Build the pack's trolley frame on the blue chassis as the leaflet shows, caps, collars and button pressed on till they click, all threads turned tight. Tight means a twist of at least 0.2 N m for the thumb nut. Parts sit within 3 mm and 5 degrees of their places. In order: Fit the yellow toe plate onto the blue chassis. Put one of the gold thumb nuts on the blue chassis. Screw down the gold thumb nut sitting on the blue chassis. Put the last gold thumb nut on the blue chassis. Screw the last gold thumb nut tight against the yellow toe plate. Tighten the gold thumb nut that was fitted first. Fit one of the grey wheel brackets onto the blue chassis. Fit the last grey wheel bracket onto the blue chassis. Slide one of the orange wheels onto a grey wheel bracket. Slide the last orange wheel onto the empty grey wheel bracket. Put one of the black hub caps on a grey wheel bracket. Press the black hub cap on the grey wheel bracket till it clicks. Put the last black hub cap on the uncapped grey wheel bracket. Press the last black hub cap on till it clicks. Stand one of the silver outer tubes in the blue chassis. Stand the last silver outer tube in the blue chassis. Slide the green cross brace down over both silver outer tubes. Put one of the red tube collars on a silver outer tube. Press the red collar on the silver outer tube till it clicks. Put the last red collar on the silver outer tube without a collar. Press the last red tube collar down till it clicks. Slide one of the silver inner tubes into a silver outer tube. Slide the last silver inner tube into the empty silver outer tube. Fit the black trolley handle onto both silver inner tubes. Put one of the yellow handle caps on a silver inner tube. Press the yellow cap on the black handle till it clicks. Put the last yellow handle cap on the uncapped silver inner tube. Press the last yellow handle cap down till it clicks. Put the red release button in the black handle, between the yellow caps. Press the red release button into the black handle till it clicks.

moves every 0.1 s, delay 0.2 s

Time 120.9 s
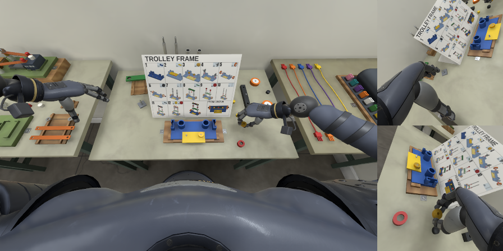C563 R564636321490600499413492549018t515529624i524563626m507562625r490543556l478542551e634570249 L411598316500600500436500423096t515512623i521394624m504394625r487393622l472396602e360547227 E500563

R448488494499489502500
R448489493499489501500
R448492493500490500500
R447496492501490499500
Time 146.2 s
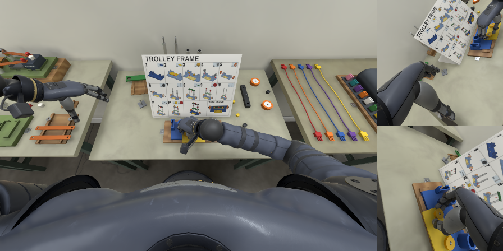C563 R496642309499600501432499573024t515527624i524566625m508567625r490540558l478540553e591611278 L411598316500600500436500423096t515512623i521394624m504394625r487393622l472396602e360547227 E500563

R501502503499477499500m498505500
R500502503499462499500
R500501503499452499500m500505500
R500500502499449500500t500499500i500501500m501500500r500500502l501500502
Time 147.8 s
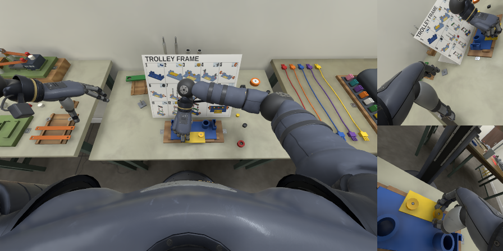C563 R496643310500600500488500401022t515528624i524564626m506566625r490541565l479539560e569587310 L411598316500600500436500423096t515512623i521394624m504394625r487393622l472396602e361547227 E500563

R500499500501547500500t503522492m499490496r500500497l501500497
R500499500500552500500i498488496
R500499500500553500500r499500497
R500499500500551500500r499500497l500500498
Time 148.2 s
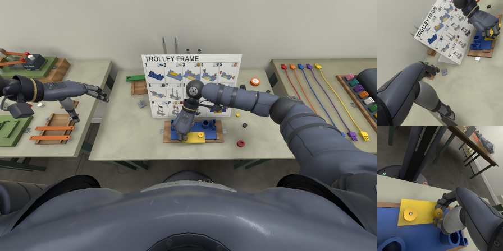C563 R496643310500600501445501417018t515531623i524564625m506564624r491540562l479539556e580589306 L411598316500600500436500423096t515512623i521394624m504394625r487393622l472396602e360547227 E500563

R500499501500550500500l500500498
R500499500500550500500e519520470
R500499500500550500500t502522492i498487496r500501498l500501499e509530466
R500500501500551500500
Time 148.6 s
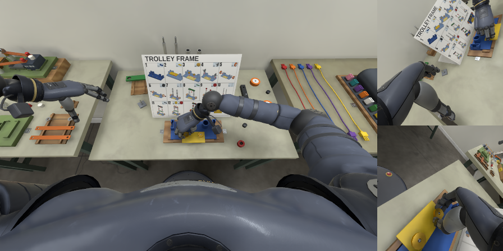C563 R496643310501600500402501479018t516531623i524564625m505564624r490540558l479539553e595592296 L411598316500600500436500423096t515512623i521394624m504394625r487393622l472396602e360547227 E500563

R500500501501551500500t501518494i498490497m500492497r500501499
R500499501501542500500t500507498i499496499m500497499
R500499502500529500500t500499500i500501500m500501500r500499501l500499501
R501500502500508499500t502498500i500502500m500502500
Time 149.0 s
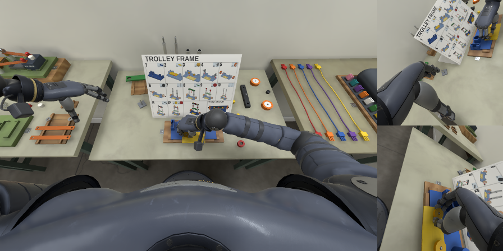C563 R496643309500600499414500551018t515531623i524563625m505564624r490541557l479540552e595606282 L411598316500600500436500423096t515512623i521394624m504394625r487393622l472396602e360547227 E500563

R501502502500488499500t503497500i500504500m499503500
R501502502500468499500m499503500
R500501502500454499500t500498500i500502500m499504500
R500501501499449499500m500503499
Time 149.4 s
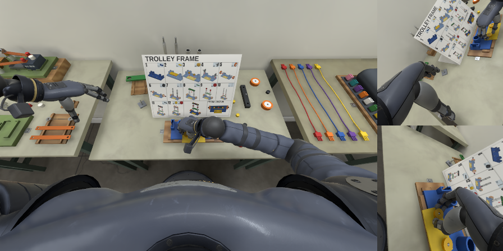C563 R496642310499600500426499567022t515529624i524566625m506565625r490540558l478539553e593609279 L411598316500600500436500423096t515512623i521394624m504394625r487393622l472396602e361547227 E500563

R500500501499449500500t500498500i500501500m501501500r500500503l501500502
R500500501499448500500i500501500l501500503e487478529
R500499501499447500500t500498501i500501500m501500501r500499503
R500499501499447501500r500501504
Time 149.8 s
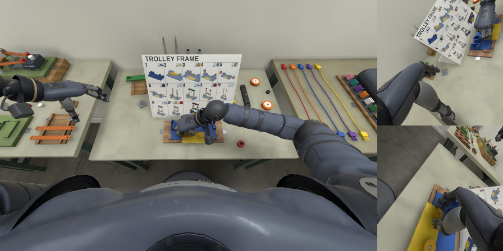C563 R496643309501600501400501508027t516527624i524568625m505569624r490540558l478539553e596595292 L411598316500600500436500423096t515512623i521394624m504394625r487393622l472396602e360547227 E500563

R500499501499447501500t499501500i500498500m500498500r500501505l500500504
R500500500499447500500t500505500i500495500m500495500
R500499500500448500500
R500499500500458500500i500496500m500496500
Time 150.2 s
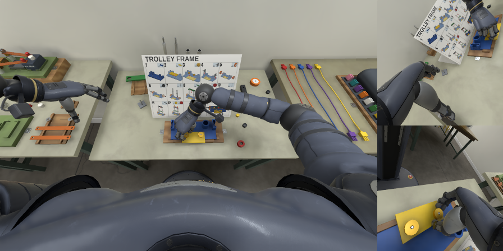C563 R496643310500600501424501435030t515525624i524569625m506569625r490540563l479539556e584591303 L411598316500600500436500423096t515512623i521394624m504394625r487393622l472396602e360547227 E500563

R500500500500471500500i499499500m500499500
R500500500500491499500t500511497i499495499m500495498r500500498l500500498
R500500501500511499500t500521493i498491497m500492496r500500497l501500497
R500500500500531500500t501524491i498489496m499490495e526505491
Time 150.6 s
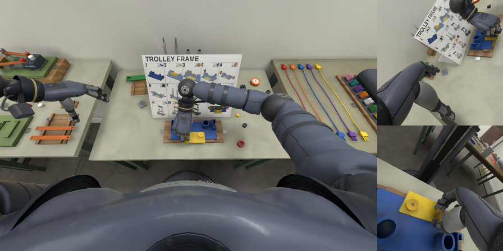C563 R496643310499600500486500401022t516528625i524564625m506565625r490541566l479539559e569588309 L411598316500600500436500423096t515512623i521394624m504394625r487393622l472396602e361547227 E500563

R500500500500545500500t501524491i498488496m499488495r500500497l501501497
R500500500500551500500r500500497
R500499500501553500500l500500498
R500499501501553500500t501522492r500500497l500500498
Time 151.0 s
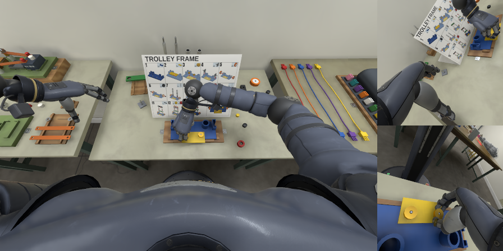C563 R496643310501600500450500414018t516531624i523563625m506564624r490540563l479539556e578589306 L411598316500600500436500423096t515512623i521394624m504394625r487393622l472396602e360547227 E500563

R500500501500552501500
R499500501500551501500t501520493i499489497m500488496r500501497l500501498e522517471
R500500501500551500500t501519494i499490497m500489496l500501498e510527468
R500500502500551499500t501518494i499491497m500490496r499501498
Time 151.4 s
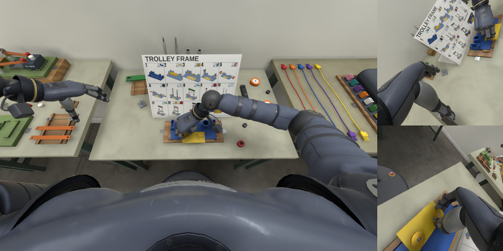C563 R496643310501600500406501466018t516531624i523563625m506564625r490540560l479540554e594593296 L411598316500600500436500423096t515512623i521394624m504394625r487393622l472396602e360547227 E500563

R500500502500552499500t501515496i498493498m499491497
R500500502501544500500t500507498i499497499m500496499r500500499
R501500502501532500500t500501500i500501500m500501500r501500501l500500501
R501500502501512500500t500499500i500502500m500502500
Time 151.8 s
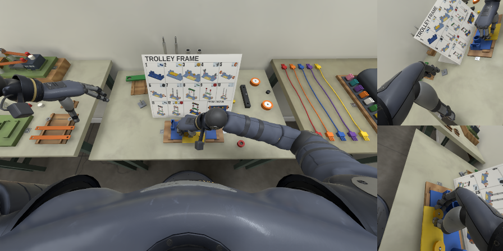C563 R496642309501600499413501549018t515530624i524562625m506564625r490541557l478541552e595605282 L411598316500600500436500423096t515512623i521394624m504394625r487393622l472396602e360547227 E500563

R501500503501491499500t501498500i500503500m499503500r500500501
R501501503500471499500t501496500i500504500m499504500
R501501502499456499500t500496500i500505500m500506500r500500502l501499502
R501501501499449500500t499496500m500504500r500500504l501498503
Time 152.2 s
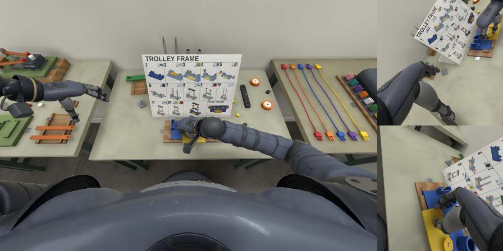C563 R496642309499600500427500568021t515529624i524564625m507565626r491541558l478541552e593610279 L411597316500600500436500423096t515512623i521394624m504394625r487393622l472396602e361547227 E500563

R500499501500447501500m500501500l501498503e499470531
R500499501500447501500t500499500r499500504l500498503
R499499500499447501500r499500502l500500502
R499499501499447500500r499500502l500500502
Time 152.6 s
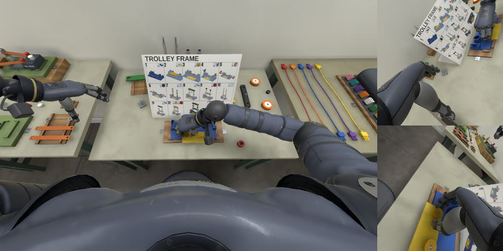C563 R496643310501600501400501501031t515524624i524569625m506570625r491541561l479539555e596597291 L411598316500600500436500423096t515512623i521394624m504394625r487393622l472396602e360547227 E500563

R499499501499446500500t500502500i500499500m500498500r500499503l500501503
R500499500499447501500t500505500i500496500m500495500
R500499500500448501500m500495500
R500499500500456500500t500504500i500496500m500495500
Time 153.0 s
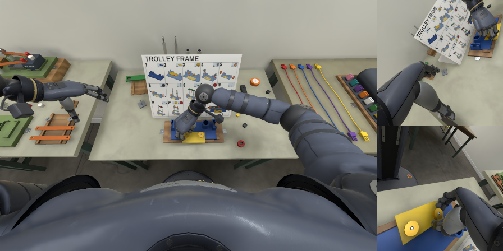C563 R496643310501600501423501437031t515524624i524569625m506570625r490541564l479539558e584591303 L411598316500600500436500423096t515512623i521394624m504394625r487393622l472396602e360547227 E500563

R500500500500468499500t500501500i499500500m500499500
R500500500500482499500t501510498i499496499m500495498r500500498l500500498
Rt501517495i499493498m500492496r500500497l501500497
R500500500500499500500t500513496i500494498m500493497
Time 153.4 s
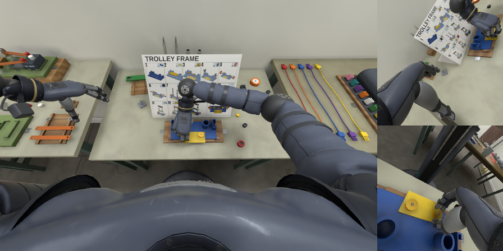C563 R496642310500600500487500401022t515528624i524565625m506565626r490540566l479539560e569588309 L411598316500600500436500423096t515512623i521394624m504394625r487393622l472396602e361547227 E500563

Rt500514495i499494498m499492496r500500497l501501497
Rt500514495r500500497
R500499500500507500500t500516495i499493498m500491496l500500498
R500499500500517500500m500491497r500500497l500500498
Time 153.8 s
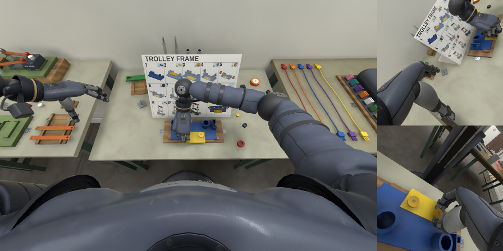C563 R496642310500600500493500400019t516530624i524564624m506564625r490540563l479539557e567587310 L411598316500600500436500423096t515512623i521394624m504394625r487393622l472396602e360547227 E500563

R500499500500531500500l500500498
R501500500500544500500e538507485
R501500500500550500500r500501498l500501498
R501500500500552500500t502518495i499493498m500490496r500501498
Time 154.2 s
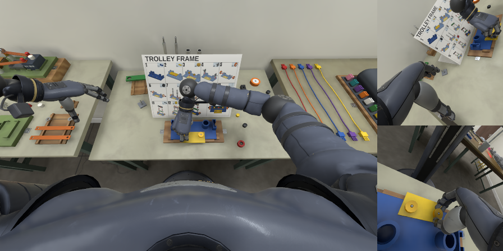C563 R496642310501600500468500405019t515530624i524563624m506564625r490540560l479540554e573589308 L411598316500600500436500423096t515512623i521394624m504394625r487393622l472396602e361547227 E500563

R500500500501553500500t503520494i498491498m500488496l500501498
R500500500501553500500t503522492i498490497m500487495r500501499
R501500500500552501500r500501499l500501499
R501500500500550501500t502519493i499491497m499489495
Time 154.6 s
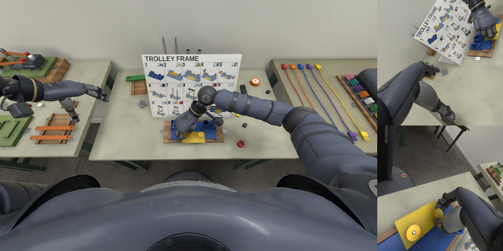C563 R496642310501600500411501455018t515531624i524563625m506564625r490541557l478541552e590592298 L411598316500600500436500423096t515512623i521394624m504394625r487393622l472396602e360547227 E500563

R500500500500550500500r499501499
R500500500500552499500t502517495i498492498m500489496
R500500501500546500500t501509498i499496499m501495499
R500500501501534500500t500499500i499500500m501501500r501499500
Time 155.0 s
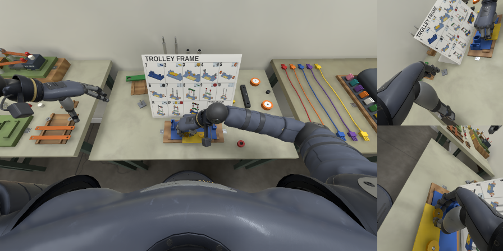C563 R496642310500600500404500529018t515531624i524563625m506564625r490542556l478542551e597599287 L411598316500600500436500423096t515512623i521394624m504394625r487393622l472396602e360547227 E500563

R500500501501514499500t500499500i500502500m500502500
R500501502500493499500t502498500i500503500m499503500
R501501502499473499500t501497500i500504500m499504500
R500501502499457499500
